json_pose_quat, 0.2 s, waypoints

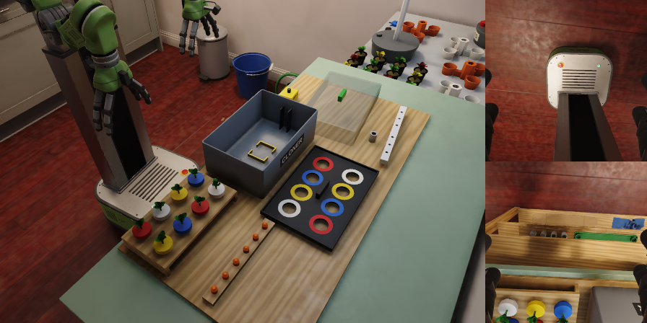R 421 -319 196, 0 0 -100, 0 100 0, 126, tips 18 -74 147, 18 74 147, -18 74 147, -18 -74 147. L 374 97 196, 0 0 -100, 0 -100 0, 126, tips 18 74 147, 18 -74 147, -18 -74 147, -18 74 147. Base. Camera 1099 -816 774, -38 60 -71, 86 51 -3
{"right": {"position": [0.421, -0.319, 0.196], "rotation": [0.000, 0.000, 1.000, 0.001], "gripper": 0.126, "thumb": [0.018, -0.074, 0.147], "index": [0.018, 0.074, 0.147], "middle": [-0.018, 0.074, 0.147], "ring": [-0.018, -0.074, 0.147]}, "left": {"position": [0.374, 0.097, 0.196], "rotation": [0.000, 1.000, 0.000, 0.000], "gripper": 0.126, "thumb": [0.018, 0.074, 0.147], "index": [0.018, -0.074, 0.147], "middle": [-0.018, -0.074, 0.147], "ring": [-0.018, 0.074, 0.147]}, "base": [0.000, 0.000, 0.000]}

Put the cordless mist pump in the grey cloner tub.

{"right": {"position": [0.422, -0.319, 0.195], "rotation": [0.000, 0.000, 1.000, 0.000]}, "left": {"position": [0.375, 0.097, 0.195], "rotation": [0.001, 1.000, 0.000, -0.001]}, "base": [0.037, 0.042, -0.040]}
